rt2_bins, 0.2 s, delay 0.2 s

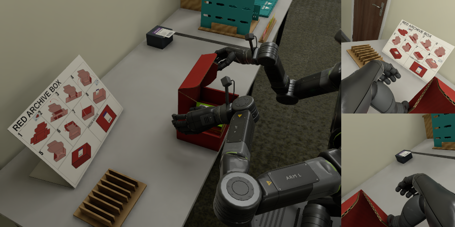R 579 -158 964, 69 49 -53, 58 -81 0, 55, tips 14 12 124, 21 82 125, 4 82 126, -13 83 122, -28 84 109. L 563 165 964, 73 -42 -53, -50 -87 0, 55, tips 14 -12 124, 21 -82 126, 4 -82 125, -13 -82 122, -27 -84 109. Base. Camera 255 804 1647, 35 -63 -69, -89 -46 -3

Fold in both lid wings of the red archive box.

0 131 134 128 129 126 155 101 128 128 128 128 128 128 128 128 128 128 128 128 128 128 128 131 122 128 127 127 101 102 128 128 128 128 128 128 128 128 128 128 128 128 128 128 128 128 128 128
